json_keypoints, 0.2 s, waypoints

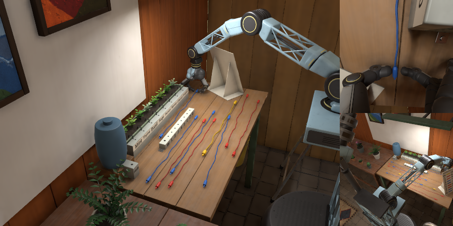R 867 -319 805, 0 -4 -100, 100 3 0, 20, tips 0 -23 157, 30 125 156, 0 20 160, -30 122 159. Base. Camera 168 1403 1750, 40 -76 -51, -90 -44 -3
{"arm": {"points": [866.5, -313.8, 925.1, 846.5, -319.1, 805.3, 886.7, -317.9, 805.2], "thumb": [0.0, -23.1, 157.5], "index": [30.3, 125.1, 156.4], "middle": [0.0, 20.4, 160.0], "ring": [-30.3, 122.0, 159.4]}, "base": [0.0, 0.0, 0.000]}

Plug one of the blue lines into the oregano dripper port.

{"arm": {"points": [866.8, -313.8, 922.1, 847.4, -319.2, 802.2, 886.2, -318.0, 802.2], "thumb": [0.0, -21.5, 157.5], "index": [30.3, 125.3, 156.2], "middle": [0.0, 18.9, 159.9], "ring": [-30.3, 126.0, 155.4]}, "base": [-0.7, 0.0, 0.000]}
